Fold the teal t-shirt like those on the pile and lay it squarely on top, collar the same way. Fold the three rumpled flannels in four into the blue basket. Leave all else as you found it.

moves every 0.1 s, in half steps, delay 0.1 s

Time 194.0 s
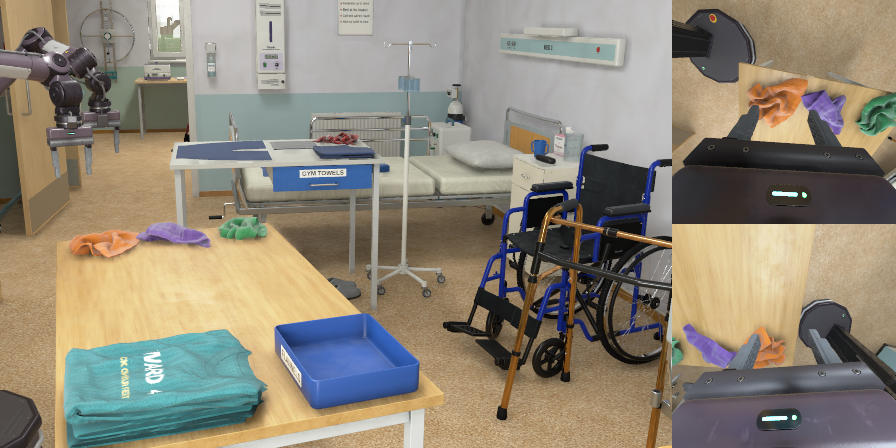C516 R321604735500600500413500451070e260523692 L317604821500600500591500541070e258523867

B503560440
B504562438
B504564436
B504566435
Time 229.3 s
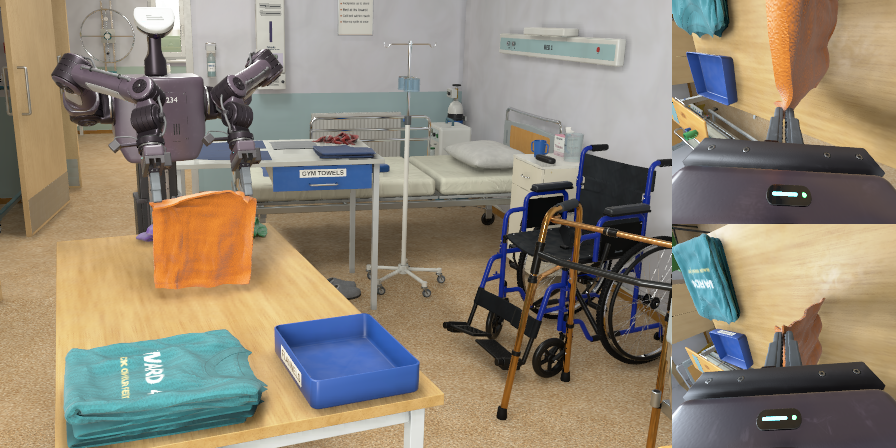C516 R388612689517588455470548582004e317538765 L442613709516588455470547583003e444537814

R480540545512500504500 L486538547512498504500
R478534551516500505500 L485530552516498505500
R475528554518502506500 L482528555516498505500
R474528556517502508500 L481528556516498505500
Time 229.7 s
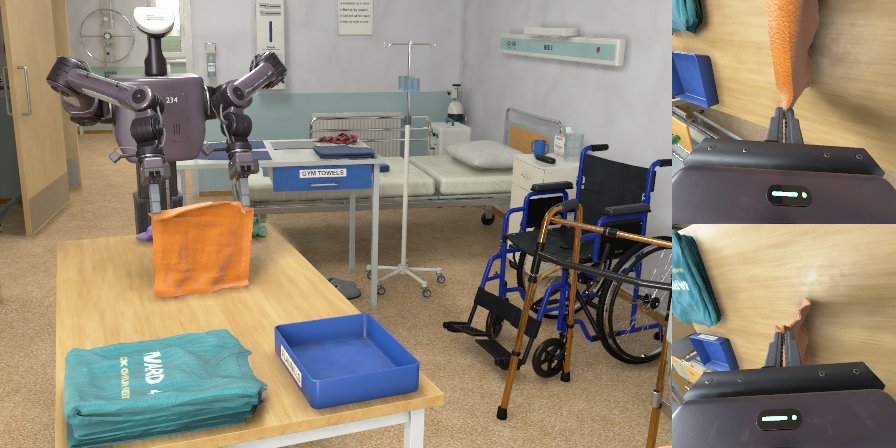C516 R385621697514592463468539586004e313540763 L439621717513592463469539587003e447538815

R476528557518500509500 L481528556519498505500
R476528557521500509500e504506498 L481526556521498506500
R475530554521500509500e504508498 L481528556522498507500
R475530554519500508500e502510497 L482530555521498506500
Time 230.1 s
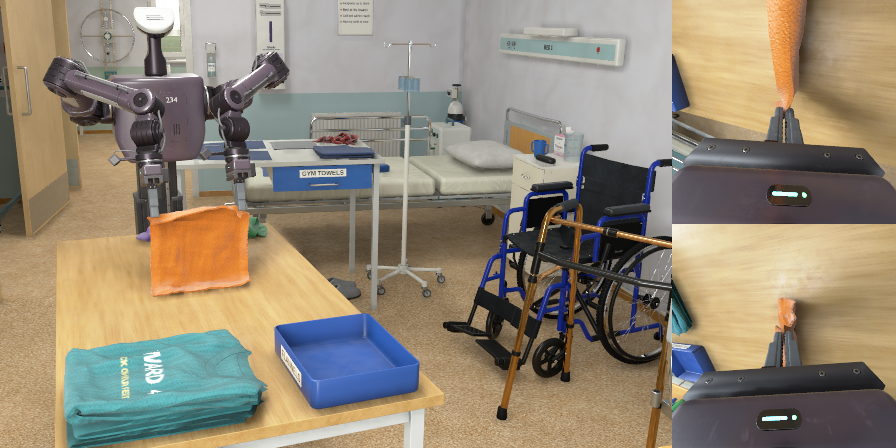C516 R381626709509597476466526591004e312540763 L435627729509597476467526591003e449539816

R478532554518502506500 L484532553516498505500
R478534551515502507500 L484532553515498504500
R479536550512500504500 L485536552513500503500
R479538547510500503500 L485538549510500503500
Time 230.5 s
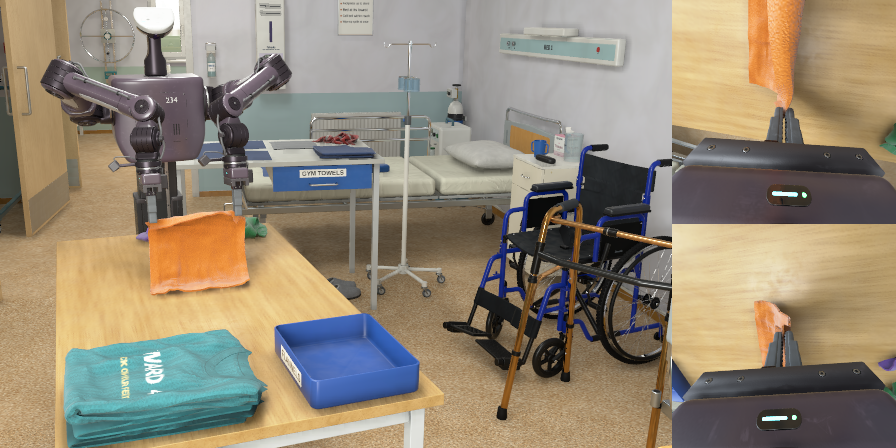C516 R377633720504599488466513593004e310542762 L431633740504599488466513593003e450540817

R480540545509500505500 L485540545510498503500
R480542545509500505500 L487542543509498502500
R481544544509500505500 L485542545509498502500
R482540539508500503500 L488540541509498502500
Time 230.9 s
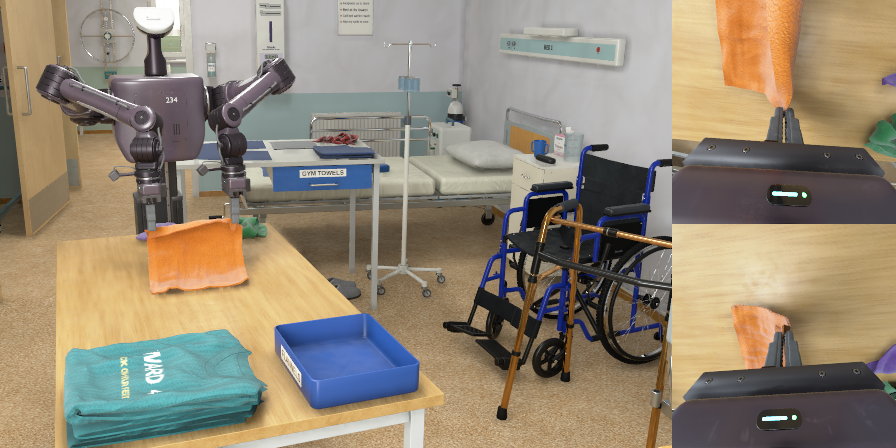C516 R373641729502600495465505594004e307546760 L427641749501600495466505594003e453544817

R484532533506500502500 L491532534
R487524523 L493524525504498501500
R490514515503500502500 L496514515
R494508508 L500508510
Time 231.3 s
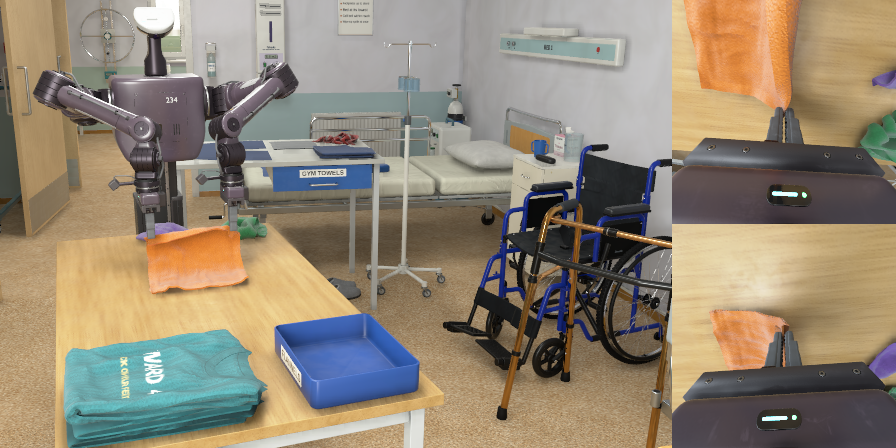C516 R371648736501600499465501594004e305549759 L425648756499600499466501594003e455547818

R496504505 L501504506501500498500
hold
L502502504
hold
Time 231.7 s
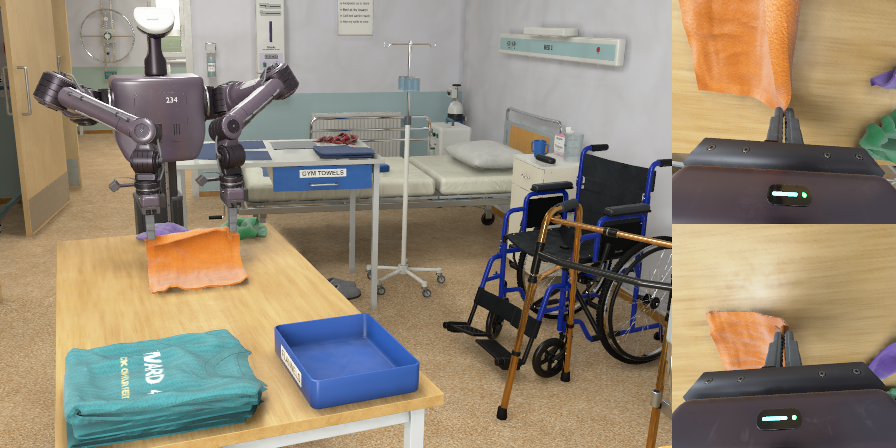C516 R371649736500600500465500594004e305549759 L424649756499600500466500594003e455547818

R496504502e510500500 L502504504
R496512502 L502512504
R497518500 L503520500500498497500
R500522490496500499500 L506522489495498496500
R504516478491500498500 L509516479494498495500
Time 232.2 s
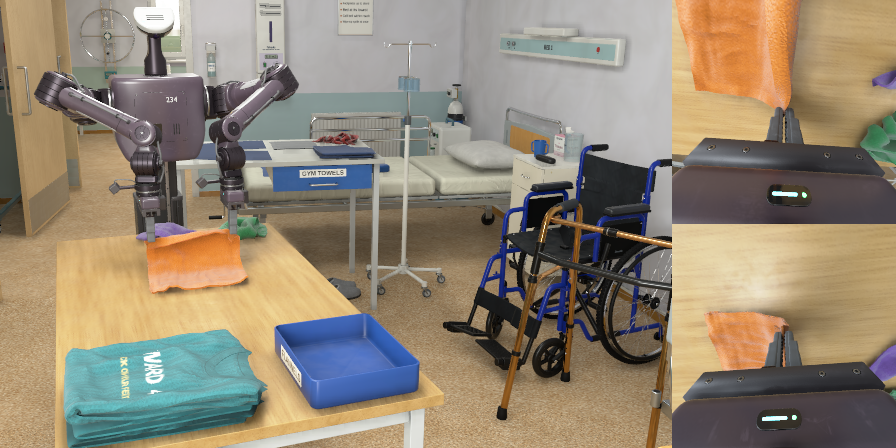C516 R371651736500600500465500594004e306550759 L425651756499600500466500594003e455548817

R508506471490502497500 L512504471491498495500
R510498465490502497500 L517498465489500494500
R511496463490500497500 L517496462489500494500
R511500463488500496500 L517500462488498493500
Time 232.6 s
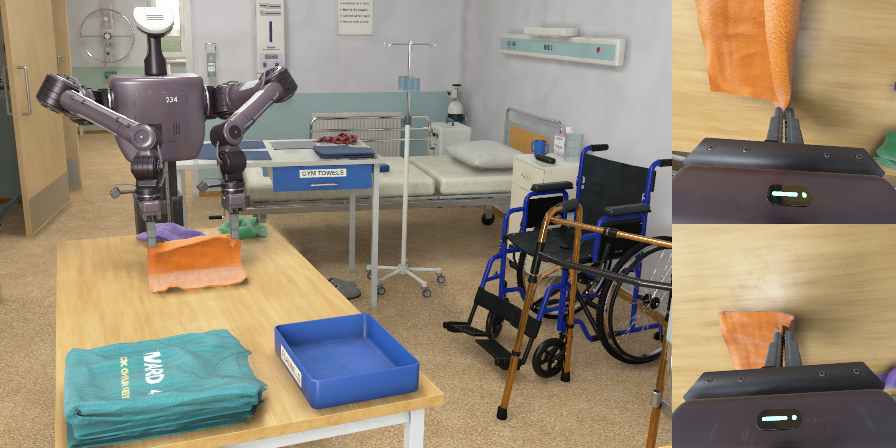C516 R373652730503600493466507594004e308551759 L427652750502600493466507594003e454549816

R510506462485500496500 L517506462485498493500
R511510460484500495500 L517510462485498493500
R510514462484500495500 L517514462485498493500
R510516462484500495500e513512500 L516516464485498493500
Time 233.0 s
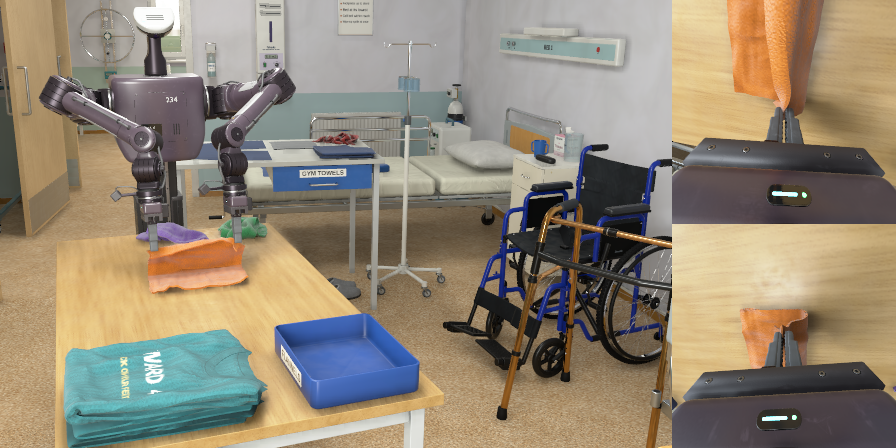C516 R376653721506598484466517592004e309552759 L430653741506598484466517593003e453551814

R510518465484500495500 L514518465485498493500
R512520466484500495500 L516518467485500493500
R507524468487500495500 L515522468485500493500
R508526471487500495500 L513526470485498493500
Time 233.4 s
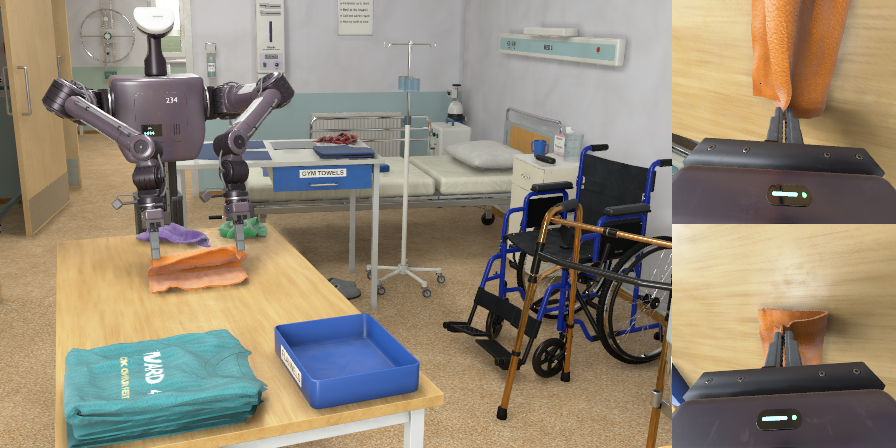C516 R380657713510596473467529590004e312555758 L433657733509596473467528590003e452554813

R506530477485502496500e507538495 L511530476485498493500e501542493
R504532482485502496500e499544494 L508532483487498495500e507550498
R500528490488500496500e497538495 L506528492488498496500e506540499
R498522496492500497500e497530498 L505520497492498497500e501528498
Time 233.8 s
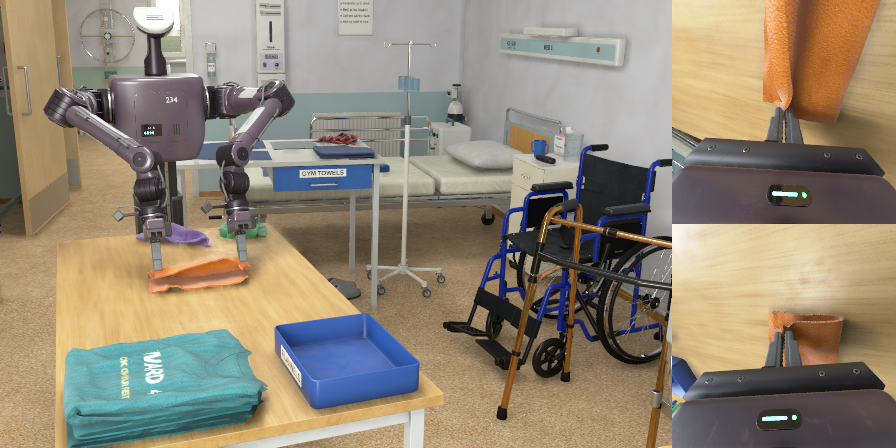C516 R382663707513592464468539587003e312561758 L435663727513592464468538587003e453561812

R496514499e497528498 L503512500
L502506501497498498500
hold
R496502502
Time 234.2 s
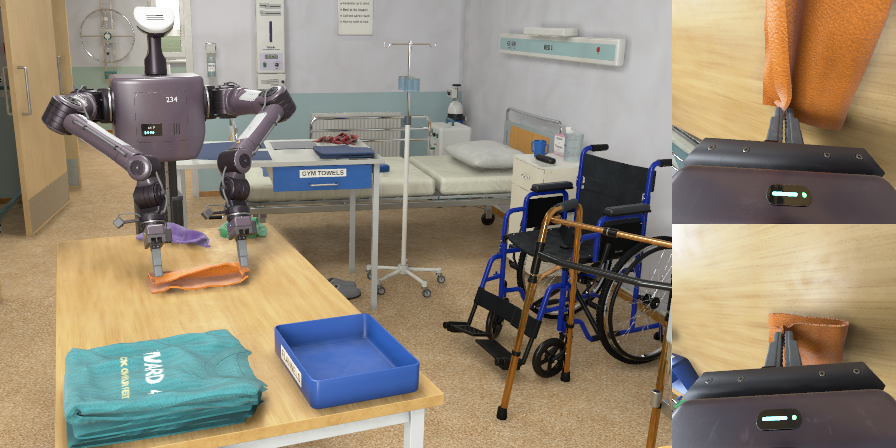C516 R382666706515591461469542585003e310565757 L436666726514591461469542585003e453564812

hold
hold
R491504498 L496504499
R488506496 L491506495
R490506497 L492504497
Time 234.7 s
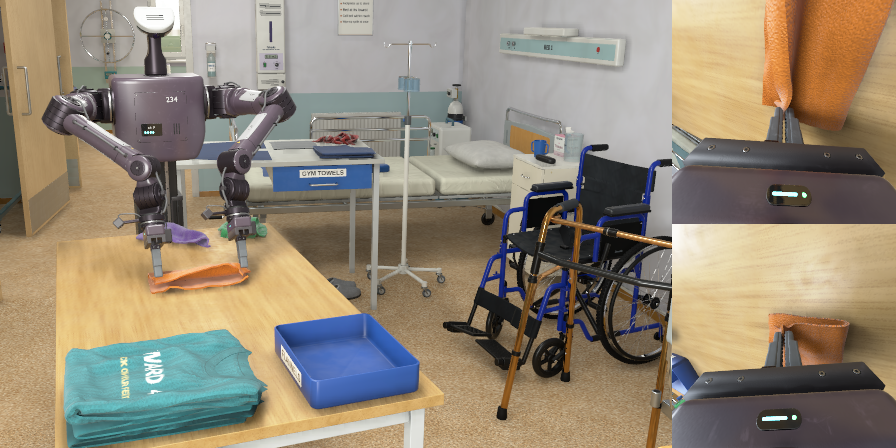C516 R382666706515591461469542585003e310566757 L435666726514591461469542585003e453564812

L497502500
hold
hold
R498498503497500500536 L500498503500500500536
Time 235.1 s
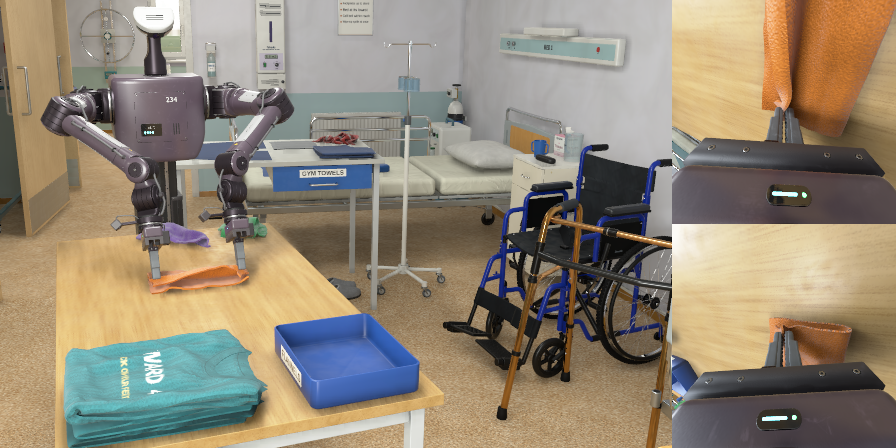C516 R381667705515591461469542585003e310566757 L434667725514591461468542585003e452565811

hold
hold
R497498500
R499498502500500500500
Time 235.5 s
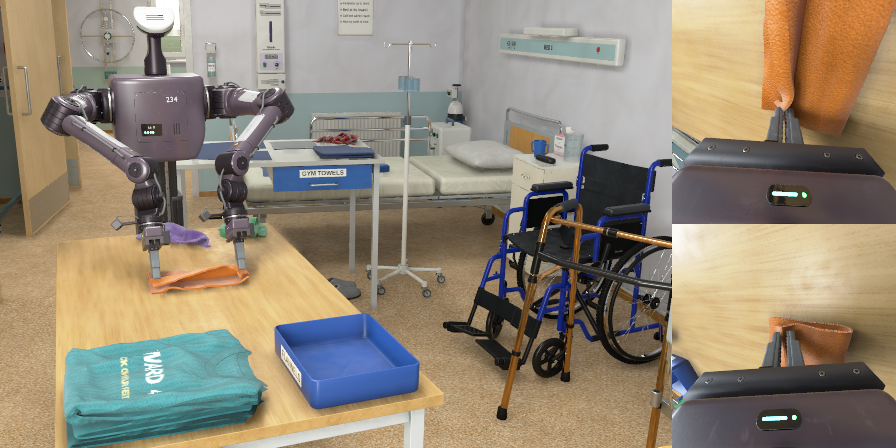C516 R381667705515591460469542585015e310566757 L435667725514591461468542585009e452565811

hold
hold
hold
hold
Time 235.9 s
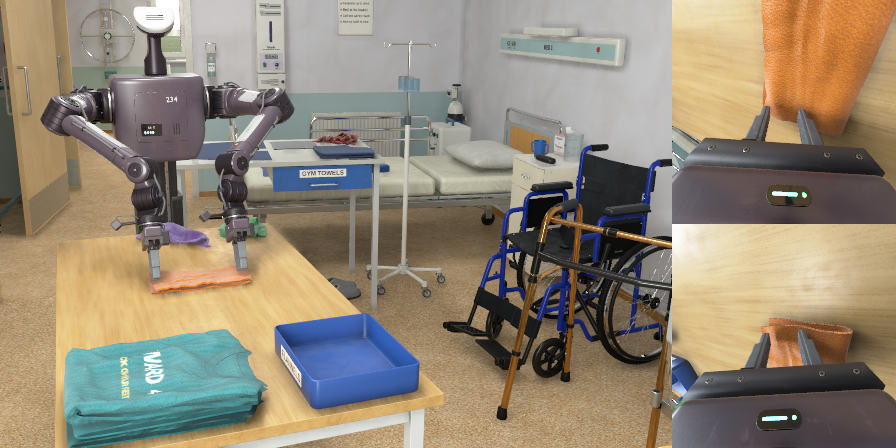C516 R380667705514591460469542585039e310566757 L435667725514591461468542585039e452565811

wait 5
R499496502 L499496502
R501482498502500501500 L501482498502500501500
R501464496504500501500 L502464497504500501500
R496442505510500503500 L501442506509500502500
R488426516513500505500 L495426519513500505500
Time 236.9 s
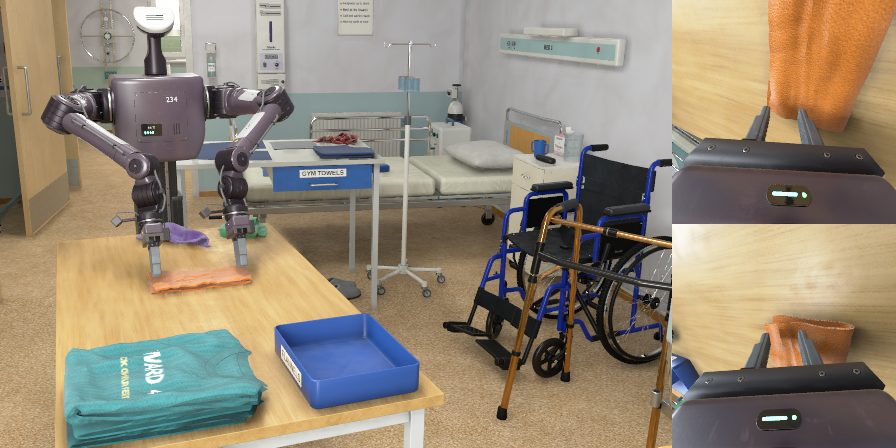C516 R381663704514591462468541586039e310564757 L435663724514591462468540586039e452563811

R485420526513500505500 L495420529513498505500
R482428529512500504500 L497428533511494506500
R482446526512498504500 L497446533509484507500
R482464526511496506500e498474506 L495462532508474509500
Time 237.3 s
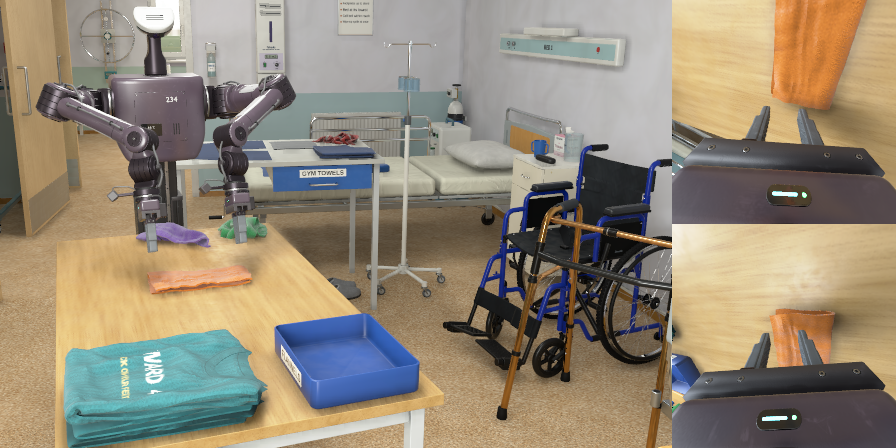C516 R378647709511595471467531589039e306556758 L434647729511595470465531588039e454554814

R481470531509496505500 L496470535508470509500
R479466537509496505500 L494468543508468509500
R471464543509496505500 L492464552507468508500
R468464551509496505500 L490464558508470509500
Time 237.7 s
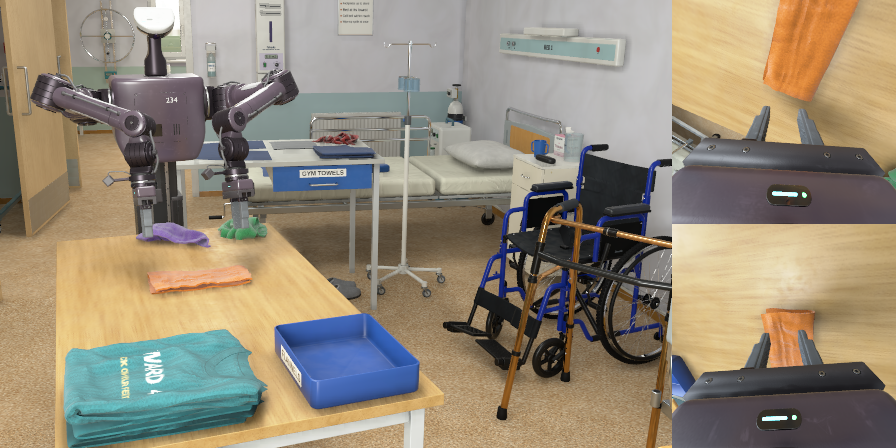C516 R374640715508597478463523590039e303550759 L433640737510597479445523580039e456551817

R465464554509498505500 L489464563508470509500e513476523
R464464556509496505500 L489464565507470508500e509456530
R462462562509496505500e470464515 L490462571508470509500e511456534
R462462562509496505500e472458519 L490462571508470509500e513466535
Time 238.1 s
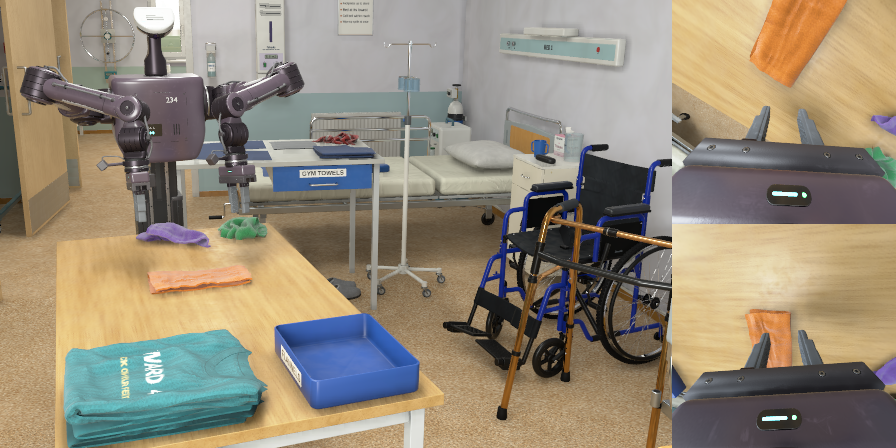C516 R367632726506599485460516590039e295545760 L431632750507599486426515566039e460544824

R466468552509496505500e480464520 L490468561507476508500e510470533
R474476540508498503500e488470516 L491476547505482507500e507482523
R484486523e495480509 L495486529503488502500e506494512
R494494511 L497494513502494501500e500498503
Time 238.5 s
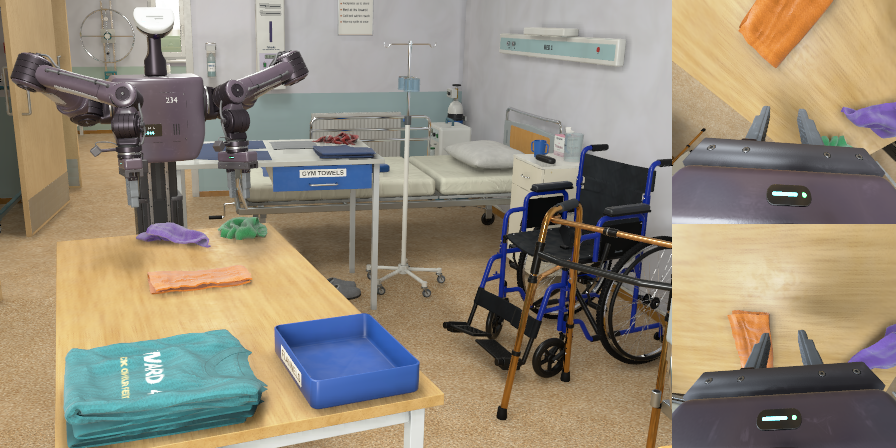C516 R359625738503600491458510590039e288537765 L429625763503600491414507551039e463538832

L499498504
R499498502
hold
hold
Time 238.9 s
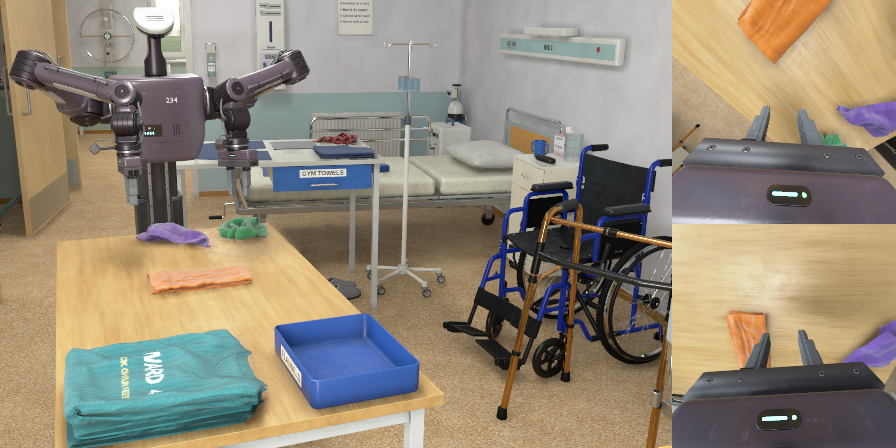C516 R359624739503600492458509590039e288536766 L429624765503600492413507549039e463537833

hold
hold
R496500502 L496500502
hold
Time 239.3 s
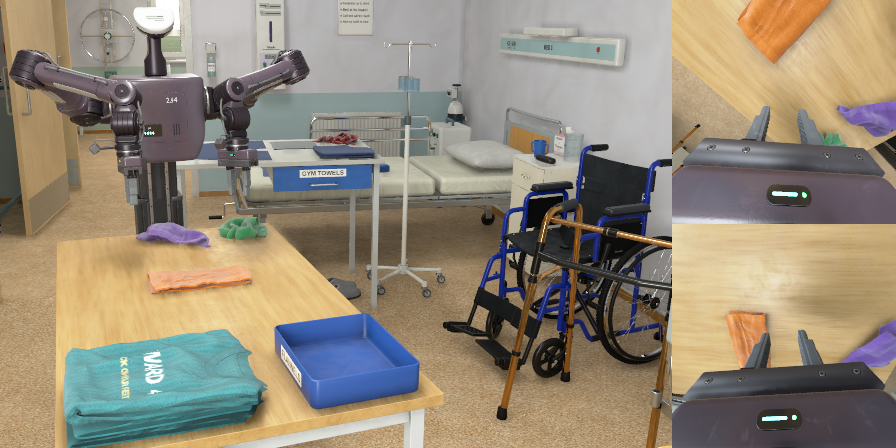C516 R359624739503600492458509590039e288536766 L429624765503600492413507549039e463537833

L496498502
hold
hold
B499500500
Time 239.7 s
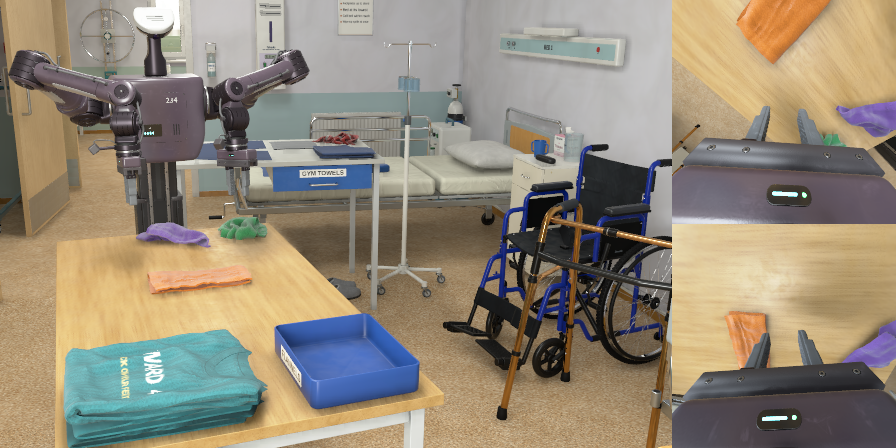C516 R358624739503600492458509590039e287536766 L429624765503600492413507549039e463537833

B492499500
B480498500
R497496508500500500500 B466497500
B454496500
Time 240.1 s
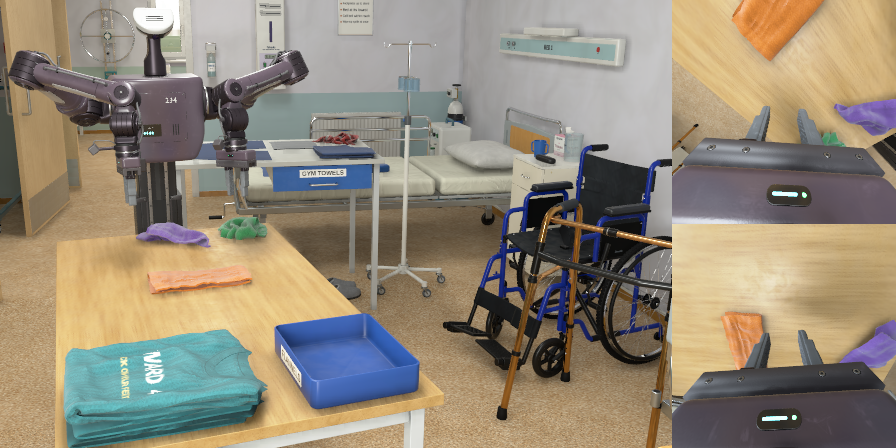C516 R357625743503600492458508590039e286536769 L427625769503600493413506549039e462537836

B445495500
B441494499
B441494499
B444495500
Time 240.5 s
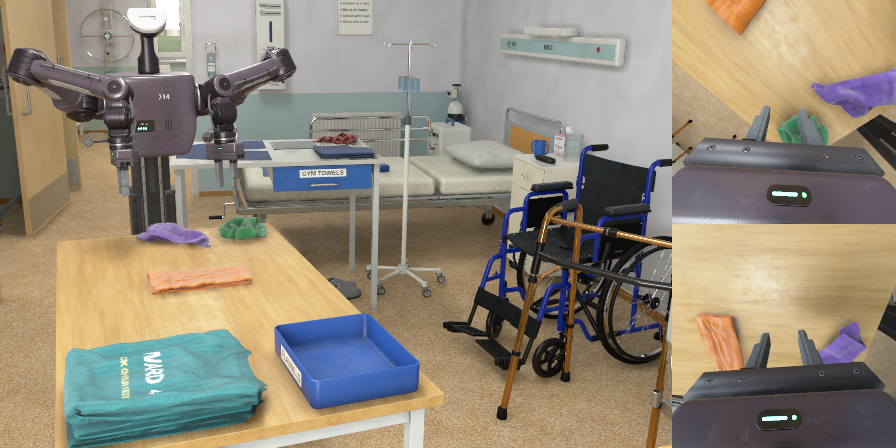C516 R345624767503600491458509590039e275536790 L415624793503600492413507549039e452537857

B451496500
B460496500
B473497500
B486499500
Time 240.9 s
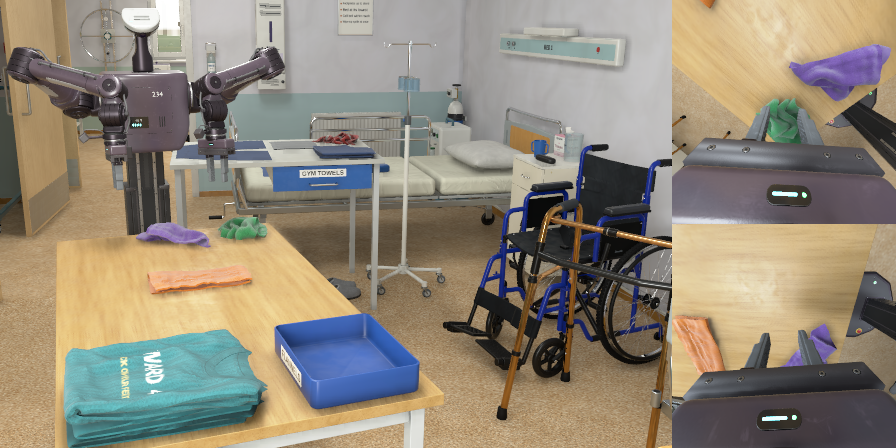C516 R336624785503600492458509590039e266536810 L406624811503600492413507549039e442537877

hold
R502502497
hold
hold
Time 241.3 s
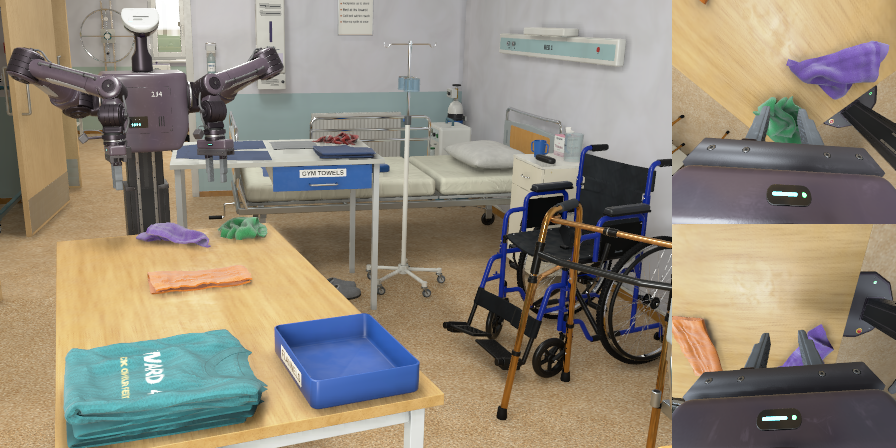C516 R336625785503600492458508590039e265536813 L406625811503600492413506549039e440538879

hold
hold
hold
hold
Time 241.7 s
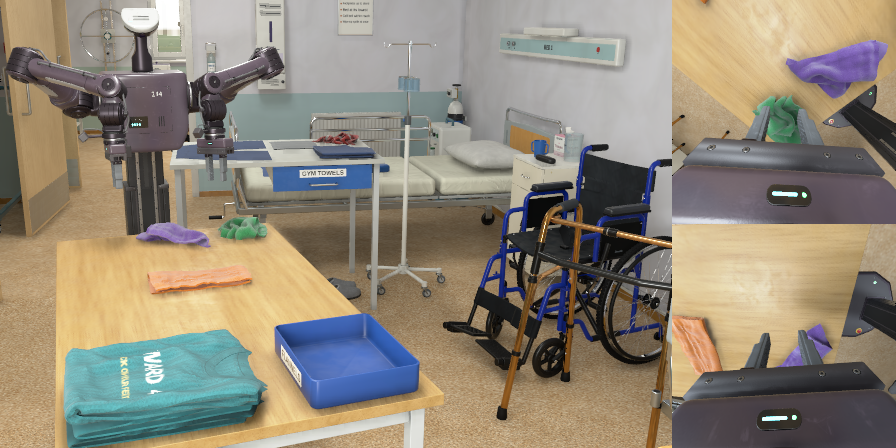C516 R335624787503600492458509590039e265536813 L406624813503600492413507549039e441537880

hold
hold
R501502506504504501500
R505508509512508501500
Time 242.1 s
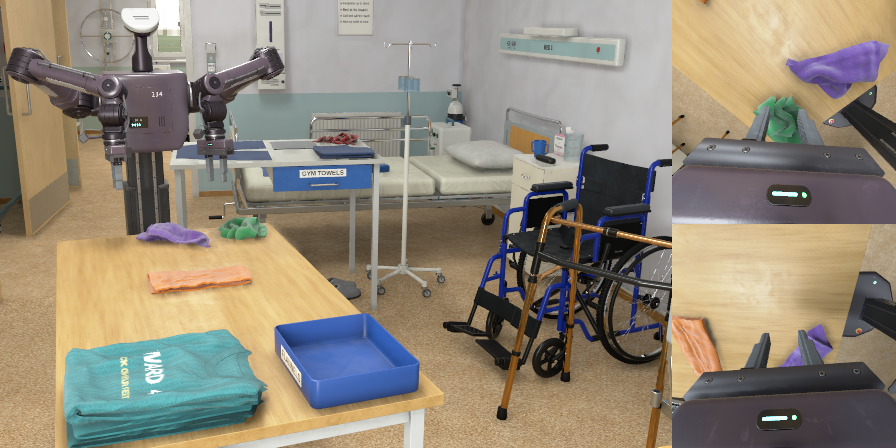C516 R336625786503600492458508590039e265536813 L406624812503600492413506549039e440537880

R510516510518514504500
R513520510522518504500e543508491
R514522511525518504500e546504493
R513520513525518504500e543514491
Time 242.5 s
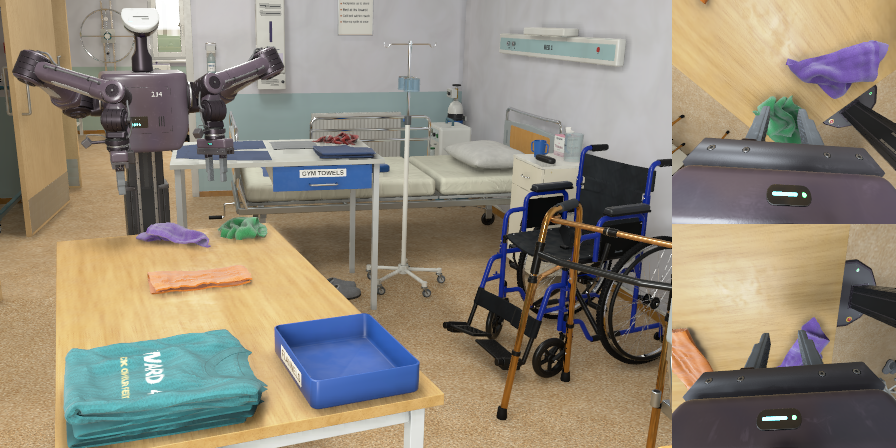C516 R338628788500600507468493595039e270538811 L406624812503600492413507549039e440537880

R513520513525518504500e540524488
R513520513525518504500e541526489
R512522514525518504500e540526491
R512520514525518504500e541524494
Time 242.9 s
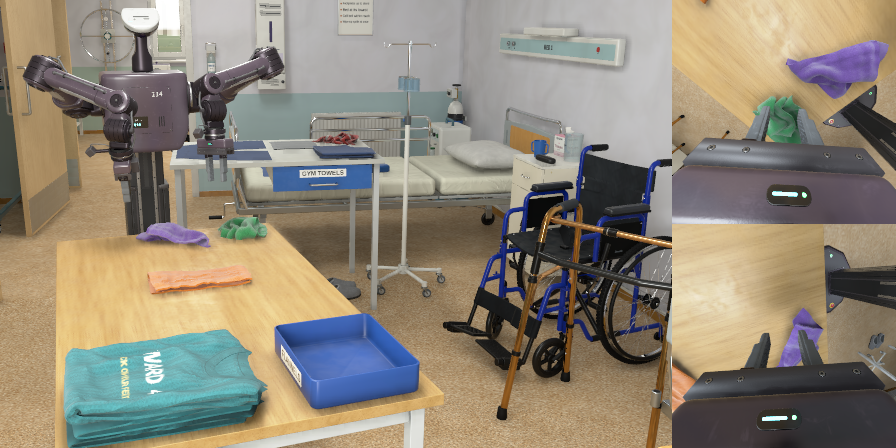C516 R341633790499597526482474595039e279541809 L406624812503600492413507549039e440537880

R511520511525518504500e544520496
R511520511525518504500e544524496
R513518513525520504500
R513520513523520503500
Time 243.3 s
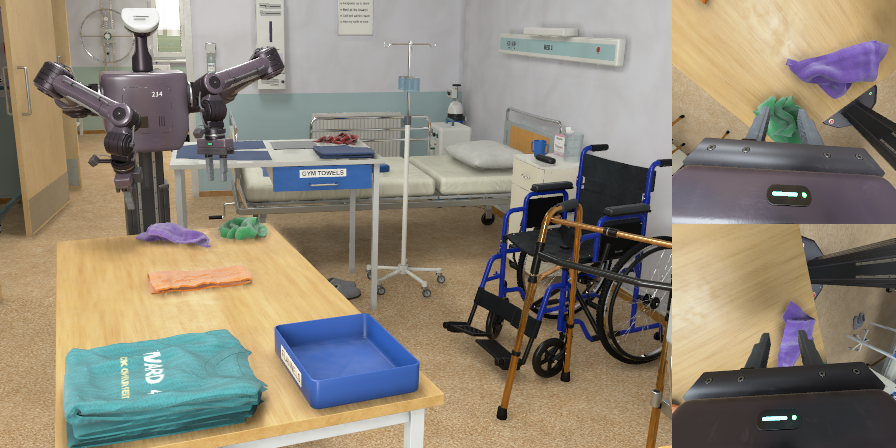C516 R344638793501590544497456590039e287546808 L406624812503600492413507549039e440537880

R516534518524518501500
R521548524526518500500
R524558534524518499500
R522560540521516496500
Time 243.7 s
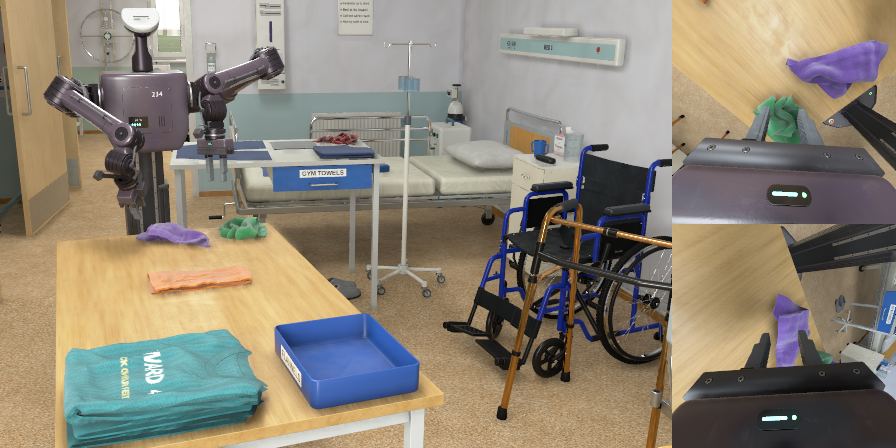C516 R349647797507580560510439579039e294556807 L406624812503600492413507549039e440537880

R514552537518514496500
R508538529514512498500
R504522521507506498500
R500510513
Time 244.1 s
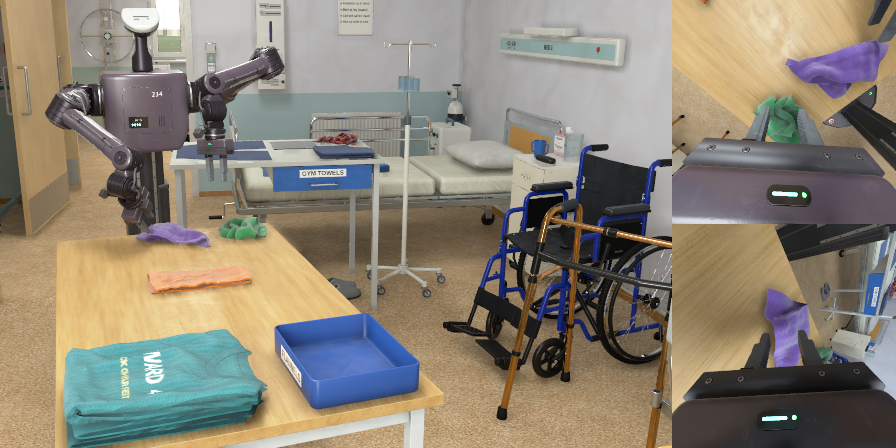C516 R353657803515571569515430569039e294569806 L406624812503600492413507549039e441537880

R498502506500502500500
hold
hold
hold
R500510510
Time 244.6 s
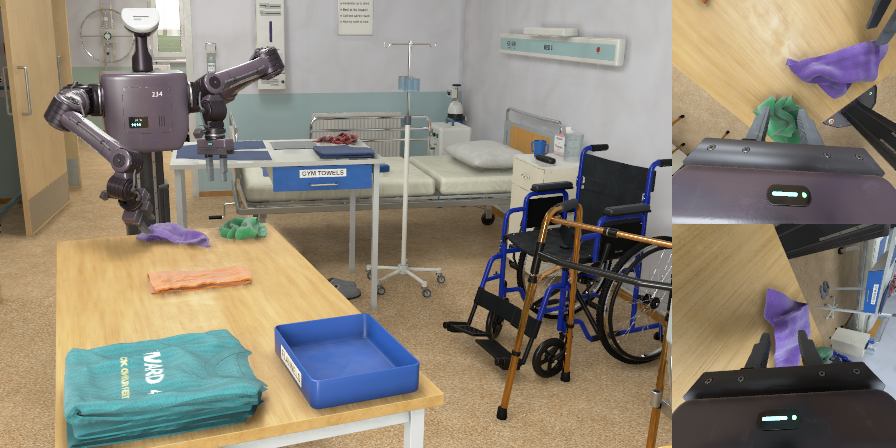C516 R353658804516571569516429569039e293570806 L406624812503600492413507549039e441537880

R501522518
R501526521
R501524521
R503522522
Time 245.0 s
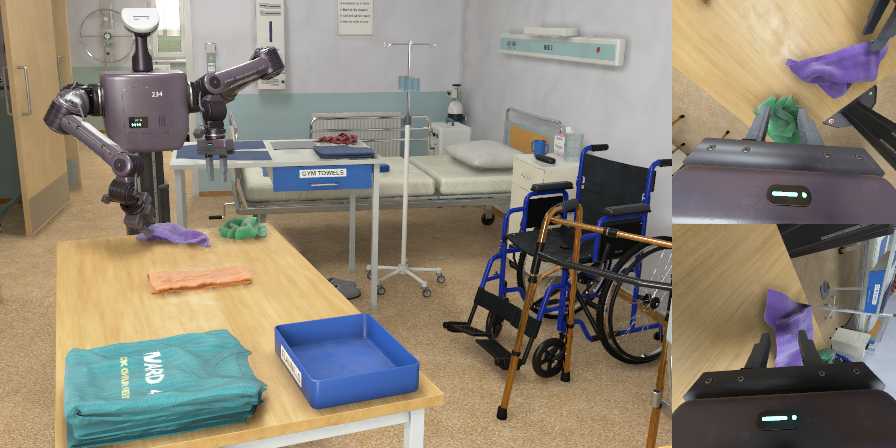C516 R353662807516571569516429569039e292573806 L406624812503600492413507549039e440537880

R503520525
R500512516
hold
hold
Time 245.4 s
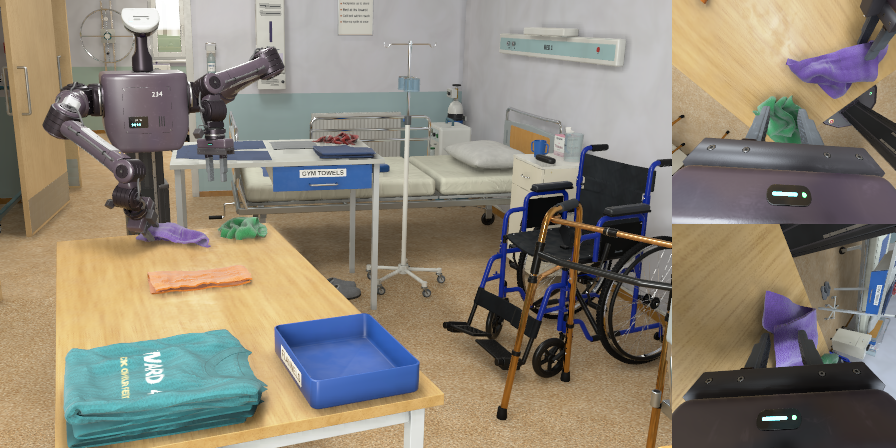C516 R354666811515571569516429569039e291576806 L406624812503600492413507549039e440537880

hold
R499496504500500500460
R498496506
R498498506
R498498506
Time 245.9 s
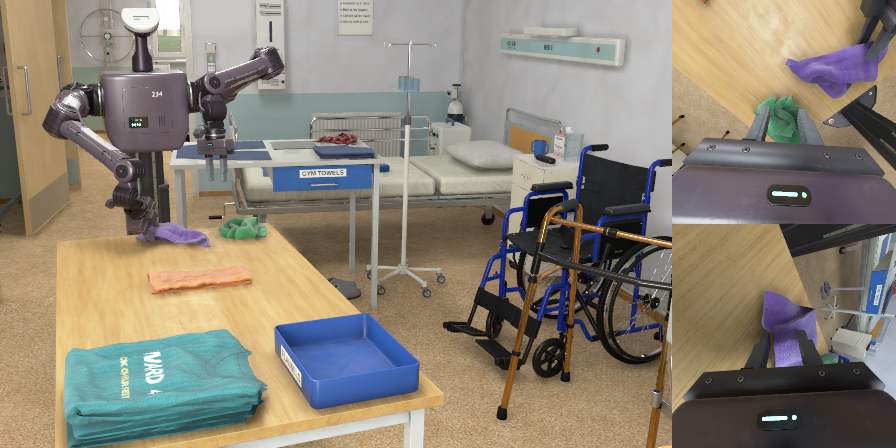C516 R354666811516571569516430569036e291576806 L406624812503600492413507549039e440537880

hold
R498498506
R499498507
hold
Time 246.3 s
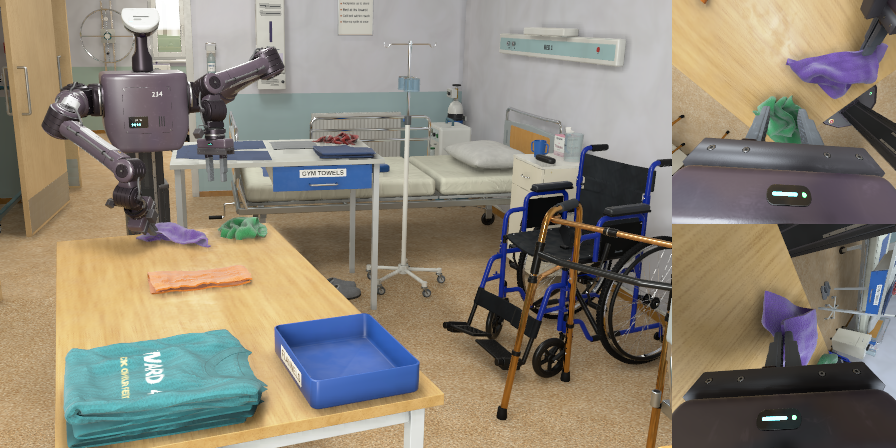C516 R354666811516571569516430569003e290576805 L406624812503600492413507549039e440537880

hold
R498498503
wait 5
R494490495494496501500
R491478485489494501500
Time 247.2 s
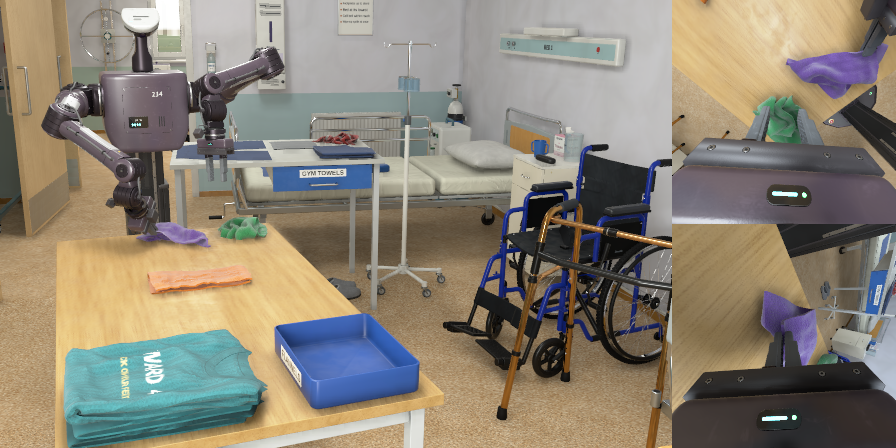C516 R354666811515571568516430570003e290576805 L406624812503600492413507549039e440537880

R489464476485492503500
R487454472482490504500
R487452472480488502500
R486456476479488501500e499448502
